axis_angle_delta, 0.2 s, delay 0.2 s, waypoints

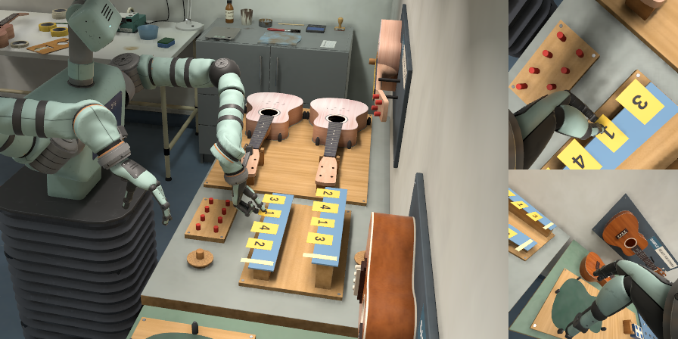R 381 -435 287, 0 0 -100, 97 -25 0, 81, tips 13 -10 103, 18 89 104, 3 90 105. L 535 -15 43, 82 1 -57, 57 0 82, 0, tips 13 -33 105, 14 -44 105, 5 -37 62. Base. Camera 779 -1355 934, -17 86 -49, 98 20 2

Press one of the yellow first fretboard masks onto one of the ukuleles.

right position: 0.1 0.1 0.0; rotation: 0.67 -0.74 0.02 0.1
left position: 0.3 0.9 4.2; rotation: -0.45 0.46 -0.77 0.6; gripper: 0.0; thumb: 0.0 -0.7 -0.1; index: 0.0 0.1 0.0; middle: 0.0 0.0 -0.3
base: 0.0 -0.1 0.0
